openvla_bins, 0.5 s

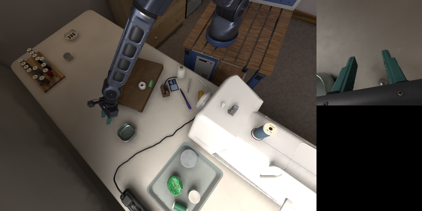R -285 73 782, -36 68 64, -63 -68 37, 44. Camera 766, -10 -40 -91

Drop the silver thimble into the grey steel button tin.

143 116 151 133 132 126 103
